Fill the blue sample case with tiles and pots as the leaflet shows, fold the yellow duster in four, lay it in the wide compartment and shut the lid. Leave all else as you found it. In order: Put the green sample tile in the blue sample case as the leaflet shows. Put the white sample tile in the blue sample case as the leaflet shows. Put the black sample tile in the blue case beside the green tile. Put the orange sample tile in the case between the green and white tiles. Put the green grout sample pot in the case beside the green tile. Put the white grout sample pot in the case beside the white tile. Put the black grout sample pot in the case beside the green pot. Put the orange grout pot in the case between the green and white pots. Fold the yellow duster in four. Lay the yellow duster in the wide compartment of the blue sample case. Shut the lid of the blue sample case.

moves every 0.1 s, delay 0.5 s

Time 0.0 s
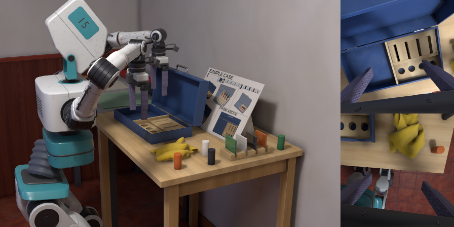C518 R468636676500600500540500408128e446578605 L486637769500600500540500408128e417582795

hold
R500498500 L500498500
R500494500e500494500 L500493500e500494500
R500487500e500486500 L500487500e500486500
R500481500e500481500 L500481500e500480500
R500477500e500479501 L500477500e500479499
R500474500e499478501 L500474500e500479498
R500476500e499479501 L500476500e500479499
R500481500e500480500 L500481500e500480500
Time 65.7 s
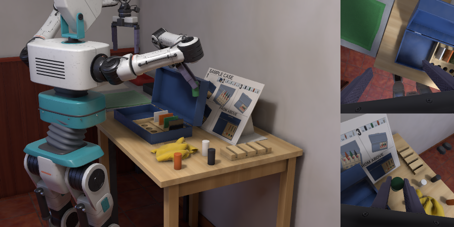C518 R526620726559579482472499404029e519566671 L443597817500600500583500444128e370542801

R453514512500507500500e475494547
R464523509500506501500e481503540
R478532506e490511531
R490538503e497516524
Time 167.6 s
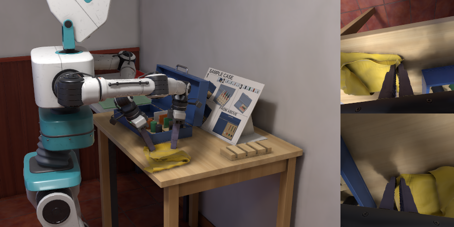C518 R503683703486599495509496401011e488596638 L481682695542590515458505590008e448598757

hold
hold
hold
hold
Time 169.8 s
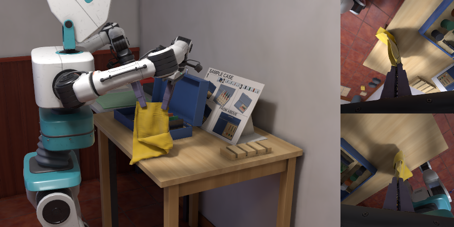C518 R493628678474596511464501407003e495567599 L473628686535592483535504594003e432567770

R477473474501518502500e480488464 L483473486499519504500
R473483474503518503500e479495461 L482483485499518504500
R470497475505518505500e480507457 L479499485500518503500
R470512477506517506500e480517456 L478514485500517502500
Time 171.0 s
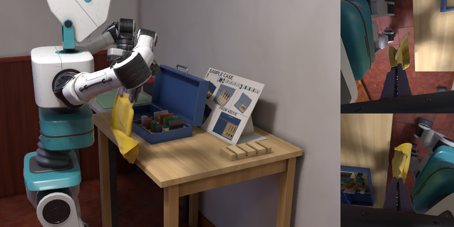C518 R464616649476590536411495454003e475563551 L453617670493595470587521544003e440567762

R549512525505501498500e516508523 L549512526502500496500
R550511525505500497500e515509523 L549512526502500496500
R551511525505500497500e515510526 L550512526502499496500
R550511525504501498500e515512529 L550512526502500497500
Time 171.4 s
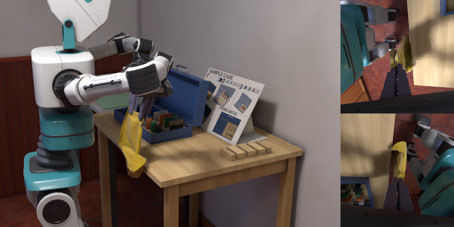C518 R475634655469588535412487454003e482570556 L464635675482595474585528543003e445579760

R550511525504501498500e514513531 L549512526502500497500
R551511525505501497500e512512532 L549512525502500496500
R550511525505501497500 L549512525502500496500
R547510523505501498500 L546511524502500496500
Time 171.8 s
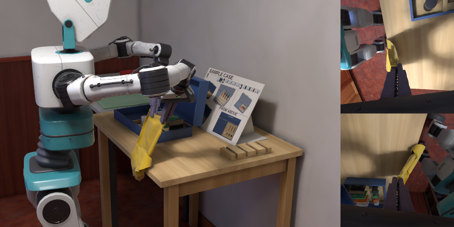C518 R496640665470586541412491454003e489574566 L485641686486596476587524544003e446583760

R537507519504501498500 L537509519502499496500
R526504513 L526505514
R514500506 L513501507
R505499501501500499500 L504500502501500499500
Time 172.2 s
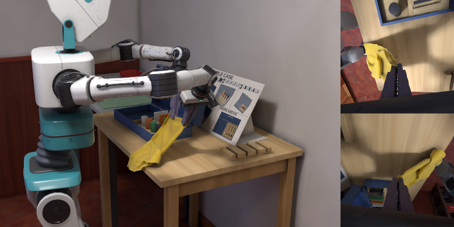C518 R517646676472584546411496454003e495580580 L506647697490597477587520544003e450585755

R501499500
hold
L500499501
hold
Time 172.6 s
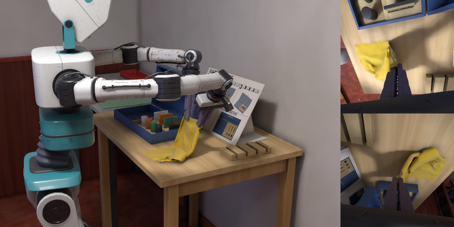C518 R531649683474583550411499454003e498586594 L520651704493597479588516545003e455587746

hold
hold
hold
R495492497499500499500 L494492497
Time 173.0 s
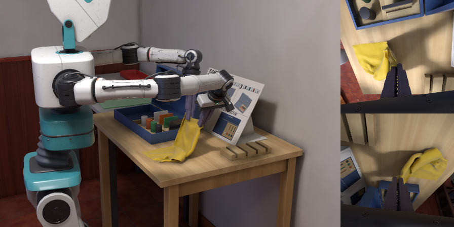C518 R531649684474582550411500454003e498587595 L520651704494598479588515545003e455587746

R488482493498500499500 L488483494
R480470489496500498500 L479471490
R473463486495500497500 L473462486
R469459484495500497500e490467476 L469458485
R467458482495500498500e488468478 L466458483
R465459482495500499500e486472478 L465460482
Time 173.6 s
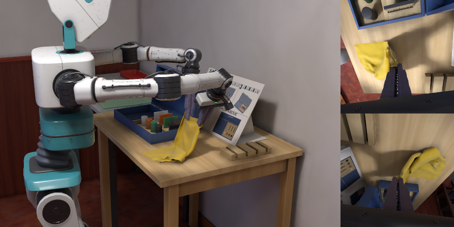C518 R530647683475583550411500454003e498586593 L519648703494598480588515546003e454587746

R463462481496500499500e485476478 L464462481
R461463480497500500500 L462464481
R460465480498500500500 L460465480
R459467479 L459467480
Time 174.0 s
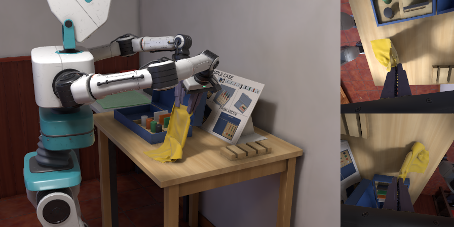C518 R518631677479587544411501454003e495574584 L507632697495598480588514546003e450579753

R457469478 L459469479e492478499
R456471477499499501500 L457472478e492478497
R455474477 L456476477e493480496
R453483477 L454484476
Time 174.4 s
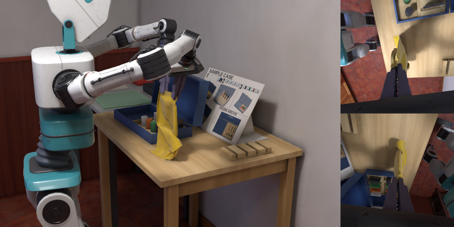C518 R502615668481590540411501455003e488563574 L491616689495598480588514546003e446571756

R454493477e481500475 L455493477
R463501480e484503479 L464501482
R474503487e490503486 L476504487
R487503494 L488503494
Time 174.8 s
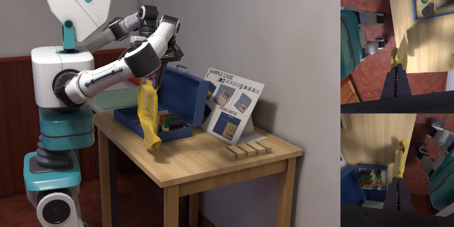C518 R484602659481590539411501455003e481558563 L473602680495598480588514546003e442561756

hold
hold
hold
hold
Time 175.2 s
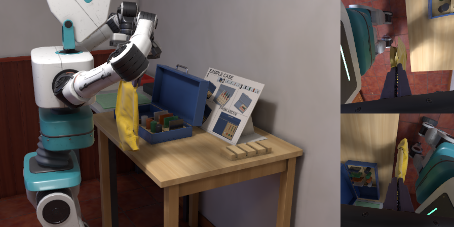C518 R467599650481590539411501455003e473558552 L456600671495598480588514546003e440556754

hold
hold
hold
hold
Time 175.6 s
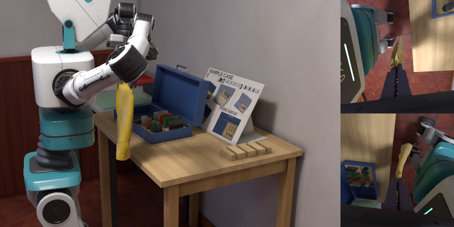C518 R465600649480590539411500454003e472558551 L454600670494598480588515545003e440555754

hold
hold
hold
hold
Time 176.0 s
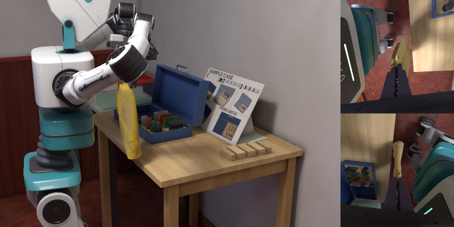C518 R465600649480590538411500454003e472558551 L454600670494598480588515545003e440555754

hold
hold
hold
hold
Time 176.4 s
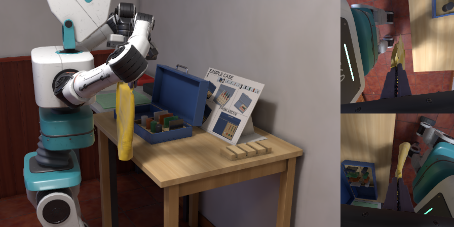C518 R465600649480590538411500454003e472558551 L454601670494598480588515545003e440555754

hold
hold
hold
hold
